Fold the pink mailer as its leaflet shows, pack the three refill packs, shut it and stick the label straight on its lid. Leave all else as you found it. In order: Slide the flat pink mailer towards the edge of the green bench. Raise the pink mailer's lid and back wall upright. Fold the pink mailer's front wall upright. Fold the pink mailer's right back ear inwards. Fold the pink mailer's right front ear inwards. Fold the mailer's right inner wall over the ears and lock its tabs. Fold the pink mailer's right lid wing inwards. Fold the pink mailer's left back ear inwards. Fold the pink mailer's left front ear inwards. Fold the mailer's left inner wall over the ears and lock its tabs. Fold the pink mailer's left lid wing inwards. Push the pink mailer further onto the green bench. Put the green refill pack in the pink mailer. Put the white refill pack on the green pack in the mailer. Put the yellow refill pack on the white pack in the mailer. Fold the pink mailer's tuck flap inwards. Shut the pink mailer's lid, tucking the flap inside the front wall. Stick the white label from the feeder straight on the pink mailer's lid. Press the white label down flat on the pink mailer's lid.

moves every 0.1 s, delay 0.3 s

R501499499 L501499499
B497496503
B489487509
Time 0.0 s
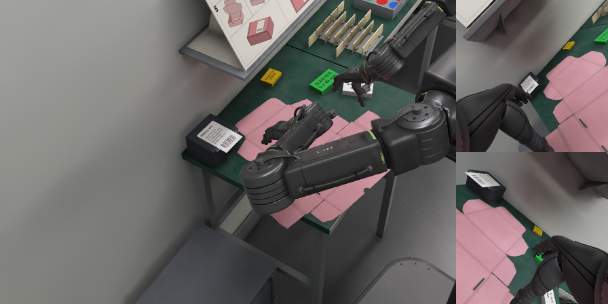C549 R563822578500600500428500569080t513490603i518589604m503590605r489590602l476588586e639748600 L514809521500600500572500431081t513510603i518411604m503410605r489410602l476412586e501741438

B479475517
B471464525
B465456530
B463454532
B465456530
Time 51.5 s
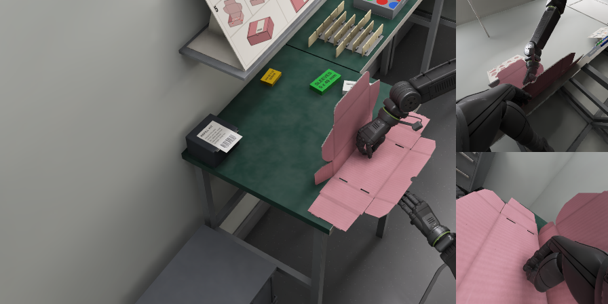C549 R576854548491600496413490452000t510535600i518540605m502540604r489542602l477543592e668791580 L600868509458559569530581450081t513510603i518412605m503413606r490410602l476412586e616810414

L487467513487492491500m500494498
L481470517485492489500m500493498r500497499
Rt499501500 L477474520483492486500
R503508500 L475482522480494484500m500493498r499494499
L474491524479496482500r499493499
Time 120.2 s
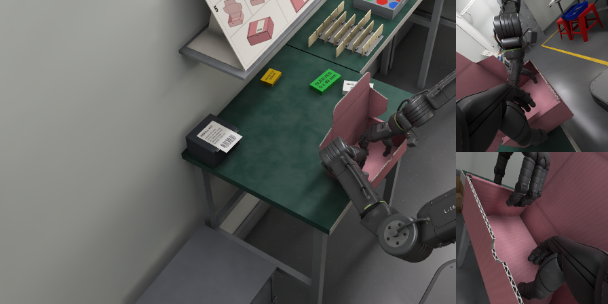C549 R581854549500600500402500522040t512511604i517562604m504565604r489568602l477570592e667789581 L561840521501600502444502418042t513488605i518433605m503433605r489433602l477433592e573789434

L472485469498460485500
L470493474501462479500
L469497479505464475500
L467500484507465472500
L467501488508466471500
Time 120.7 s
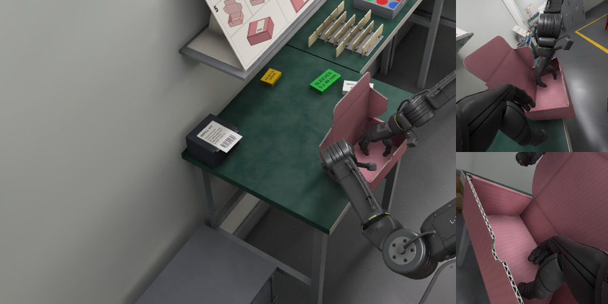C549 R581854549500600500402500522040t512511604i517562605m504565604r489568602l477570592e667789581 L554826511513599501490502401044t513489605i518433605m503432605r489432602l477431592e573784420

L469502496508467472500
L471503505508469474500e502507506
L472506526506478482500
L473509542
L481508540
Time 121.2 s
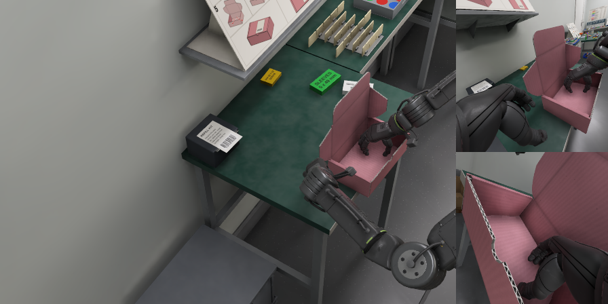C549 R581854549500600500402500522040t512511604i517562604m504565604r489568602l477570592e667789581 L542824505542588522537505407044t513489605i518433605m503432605r489432602l477431592e576785415

L491505525
hold
hold
hold
L509500510
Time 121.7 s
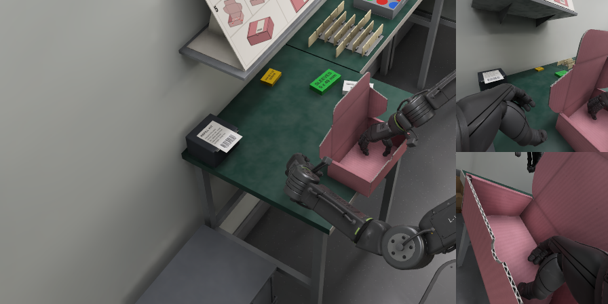C549 R581854549500600500402500522040t512510604i517561604m504564604r489568602l477570592e667789581 L531827517553576539559500419044t513489605i518433605m503432605r489432602l477431592e573788429

L518500518499501500500
L527500515
L530500504499501501500
L532500491498500504500
L532500485497500508500
